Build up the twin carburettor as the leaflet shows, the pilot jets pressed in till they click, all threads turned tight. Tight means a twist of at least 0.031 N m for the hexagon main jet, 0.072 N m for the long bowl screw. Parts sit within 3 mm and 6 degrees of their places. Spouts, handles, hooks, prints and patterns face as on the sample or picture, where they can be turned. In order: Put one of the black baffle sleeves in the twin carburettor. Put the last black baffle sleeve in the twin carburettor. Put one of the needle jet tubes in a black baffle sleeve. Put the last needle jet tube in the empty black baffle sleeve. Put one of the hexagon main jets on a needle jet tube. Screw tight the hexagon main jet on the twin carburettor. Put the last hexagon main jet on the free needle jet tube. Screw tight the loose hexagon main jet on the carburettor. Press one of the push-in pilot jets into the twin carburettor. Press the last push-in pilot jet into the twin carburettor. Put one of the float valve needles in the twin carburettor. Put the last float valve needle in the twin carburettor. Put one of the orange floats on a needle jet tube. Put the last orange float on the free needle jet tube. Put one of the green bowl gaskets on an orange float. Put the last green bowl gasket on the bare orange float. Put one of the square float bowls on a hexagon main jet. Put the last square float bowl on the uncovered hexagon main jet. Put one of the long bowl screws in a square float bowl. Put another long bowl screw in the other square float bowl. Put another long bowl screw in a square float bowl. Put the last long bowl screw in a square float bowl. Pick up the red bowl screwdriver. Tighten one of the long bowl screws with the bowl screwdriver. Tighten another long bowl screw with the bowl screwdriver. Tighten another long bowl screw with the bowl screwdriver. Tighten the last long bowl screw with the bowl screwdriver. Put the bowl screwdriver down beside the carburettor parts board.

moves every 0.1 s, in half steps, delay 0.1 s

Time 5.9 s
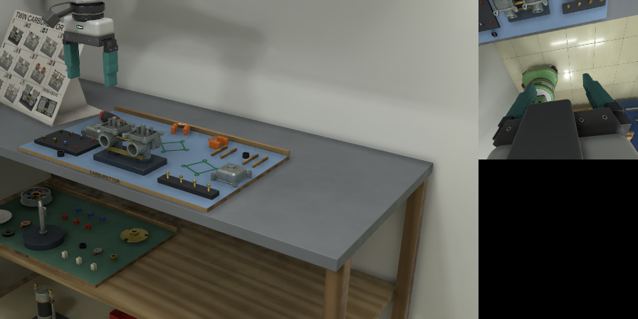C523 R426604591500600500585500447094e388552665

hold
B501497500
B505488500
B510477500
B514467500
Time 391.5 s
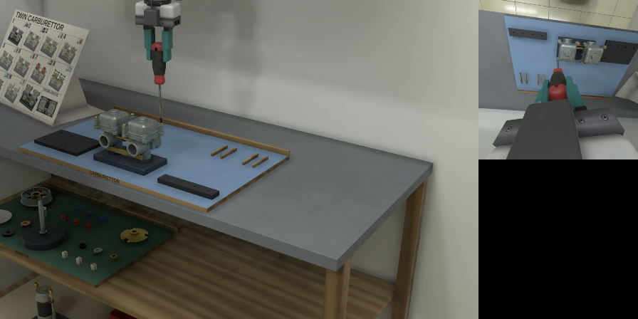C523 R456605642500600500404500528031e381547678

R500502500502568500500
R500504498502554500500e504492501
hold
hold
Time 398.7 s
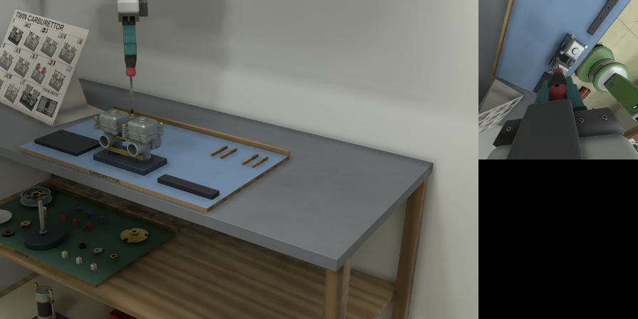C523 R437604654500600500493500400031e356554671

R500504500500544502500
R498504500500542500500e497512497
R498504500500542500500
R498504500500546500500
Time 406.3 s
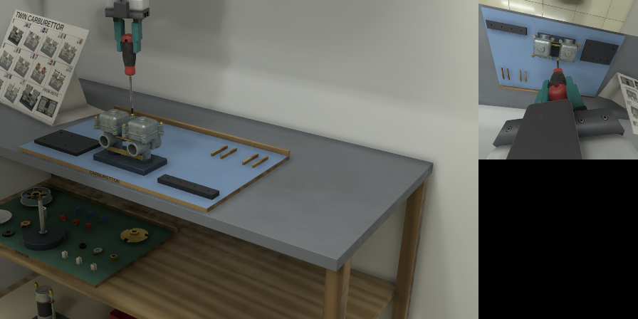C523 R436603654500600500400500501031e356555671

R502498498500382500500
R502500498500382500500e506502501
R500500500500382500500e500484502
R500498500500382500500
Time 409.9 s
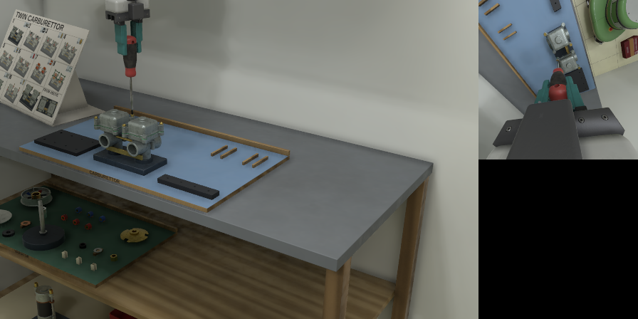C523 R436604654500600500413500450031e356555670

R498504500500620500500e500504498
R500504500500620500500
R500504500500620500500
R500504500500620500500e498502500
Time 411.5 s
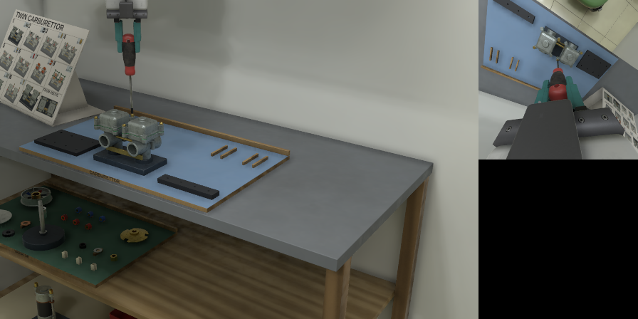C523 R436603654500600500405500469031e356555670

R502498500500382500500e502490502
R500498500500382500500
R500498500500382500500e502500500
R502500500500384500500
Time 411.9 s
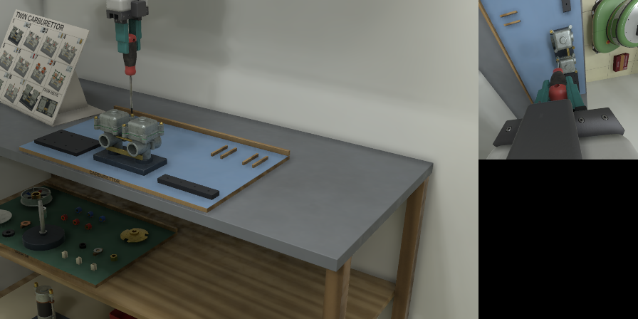C523 R436603654500600500461500408031e356555671

R502500500500384500500
R502500500500382500500e498498502
R500498500500382500500e498488502
R500498500500382500500
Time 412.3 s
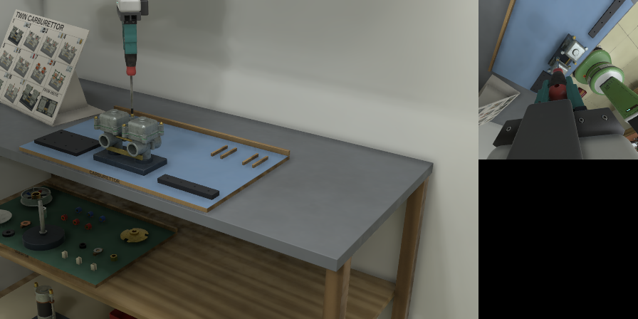C523 R437603654500600500553500415031e357555671

R500498500500382500500e500504500
R500500502500382500500e496488501
R500500502500382500500
R500498502500382498500
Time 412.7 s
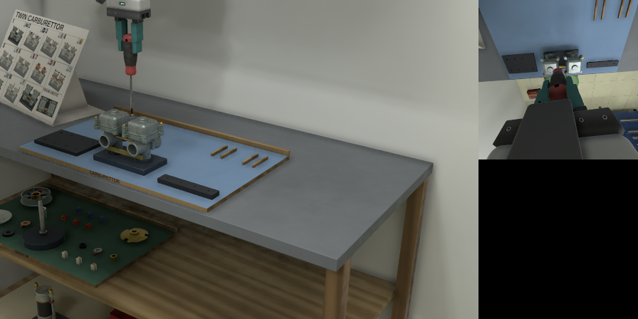C523 R437603655500600500597500474031e357554671

R500498500500382498500e497510497
R498500500500390500500
R500506500500430500500
R500510500500474500500
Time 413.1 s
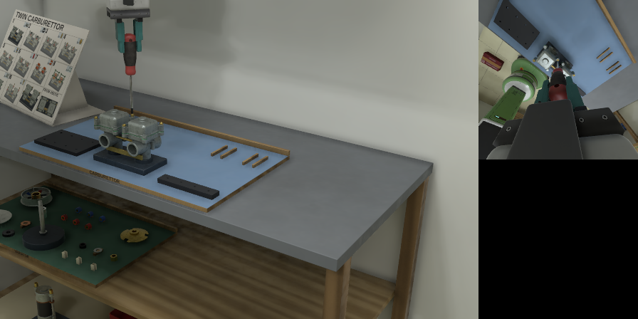C523 R437604655500600500589500546031e356557670

hold
R500502500500500500500
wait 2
R500504498500548500500
R500504498500596500500e498488502
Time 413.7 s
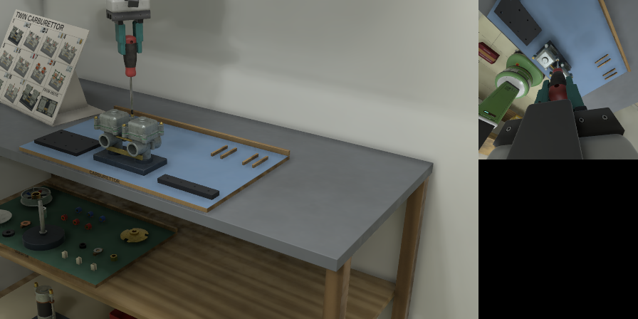C523 R437604655500600500590500544031e356557670

R500504498500618500500
R500504498500620500500
R500504498500620500500
R500504498500620500500
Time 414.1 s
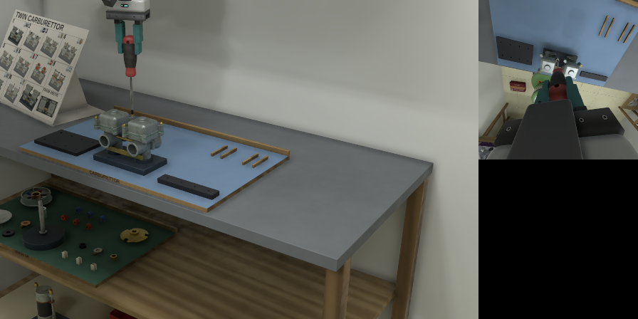C523 R437604655500600500589500454031e356555671

R500504498500620500500
R500504498500620500500
R500504498500620500500
R498504498500620500500e502508498
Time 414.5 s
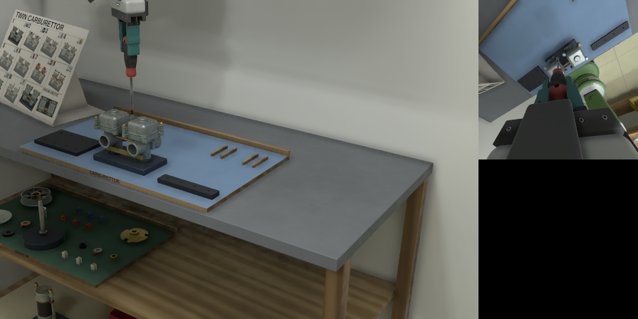C523 R437605654500600500534500406031e356554671

R498504498500620500500
R498504498500620500500
R498504498500620500500
R498504500500620500500e500504498
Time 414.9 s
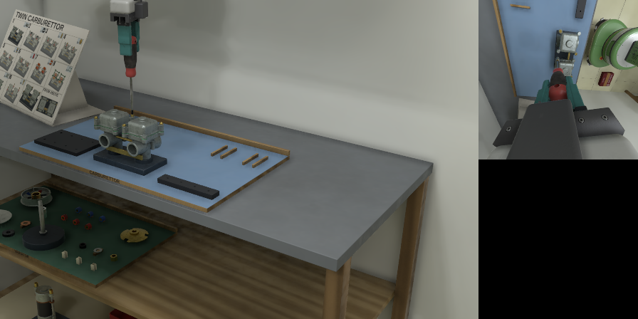C523 R436605654500600500442500418031e356554671

R498504500500620500500
R498504500500620500500
R498504500500620500500e500506498
R500504500500620500500
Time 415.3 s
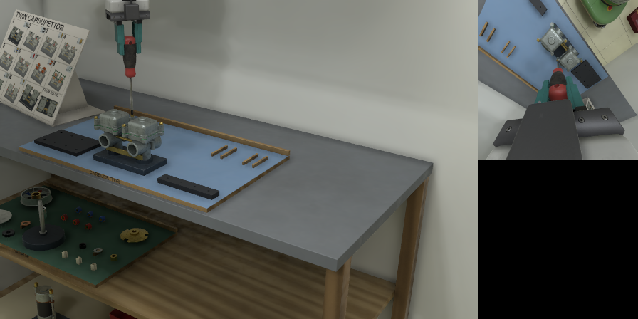C523 R436605654500600500402500480031e355555670

R500504500500620500500
R500504500500622500500
R500504500500622500500e502506498
R500502502500612500500
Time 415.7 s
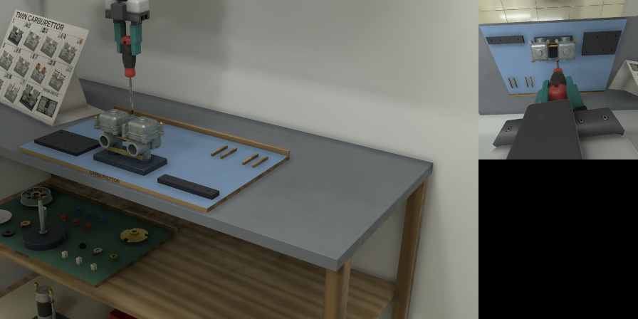C523 R436605655500600500428500569031e355554670

R500496500500572500500
R500492500500522500500
R500492498500458500500
R500496498500410500500
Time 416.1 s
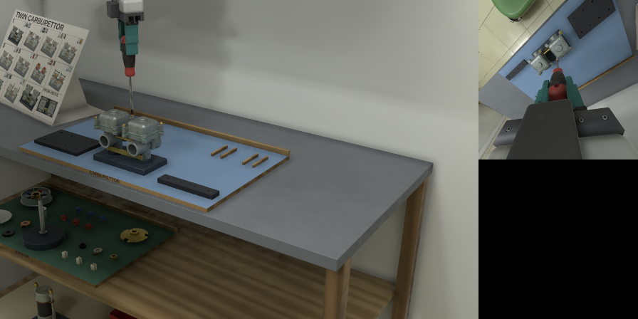C523 R436604655500600500441500581031e355555670

R500498498500388500500
R500498498500384500500e502504500
R500498498500382500500e500488502
R500500498500382500500
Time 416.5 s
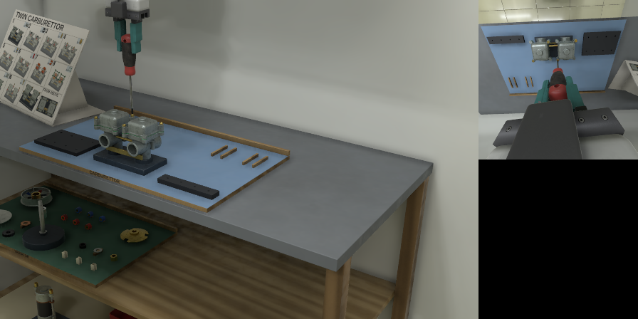C523 R436604654500600500402500522031e356555670

R500500498500382500500e502502500
R502500498500382500500e502492502
R502498500500382500500e502488502
R502498500500382500500
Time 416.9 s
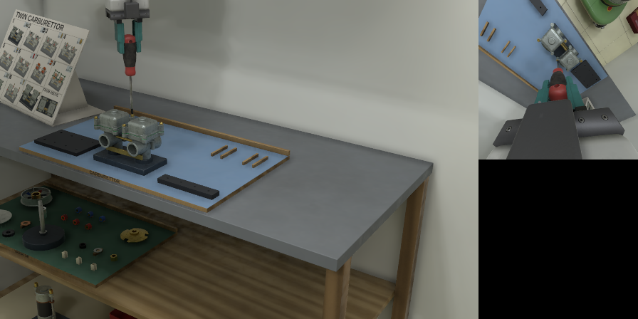C523 R436604654500600500420500441031e356554671

R500498500500384500500e500508500
R500498500500384500500
R500498500500382500500e502498500
R502500500500382500500e500490502
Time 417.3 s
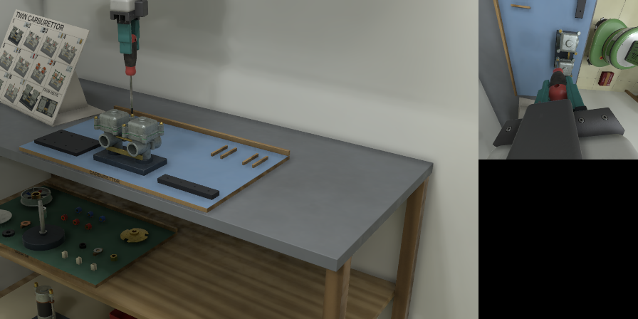C523 R437603654500600500503500400031e356556671

R502500500500382500500
R502500500500382500500e502506500
R500500500500382500500e496492501
R500498502500382500500
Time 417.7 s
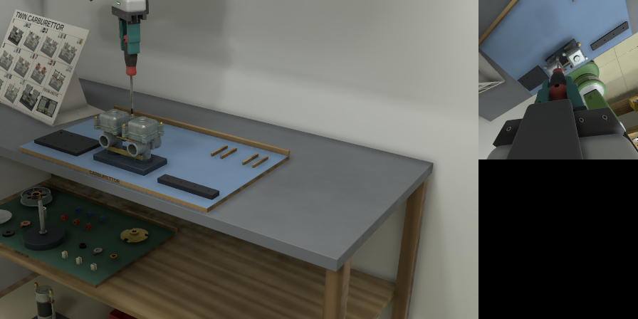C523 R437604654500600500570500429031e357555671

R500498502500382500500e498502500
R500500500500382500500
R498498500500382500500e500508498
R498500500500390498500e498496498
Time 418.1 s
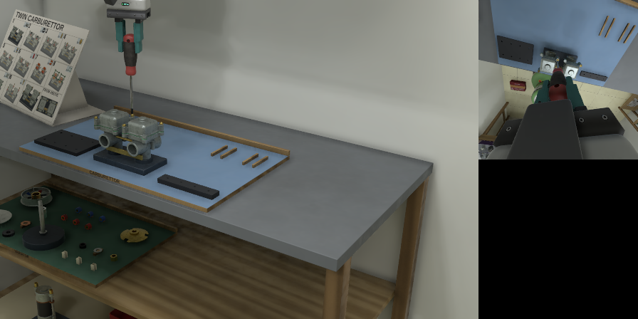C523 R437604655500600500600500506031e357556671

R498504500500430500500
R500510500500474500500
hold
R500504500500500500500e500494500
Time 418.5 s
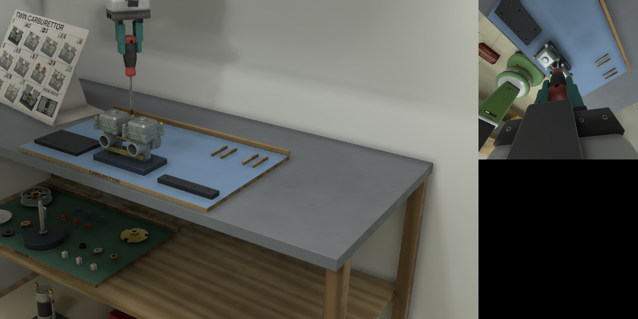C523 R437605655500600500589500547031e356556671

hold
hold
hold
R500504500500548500500
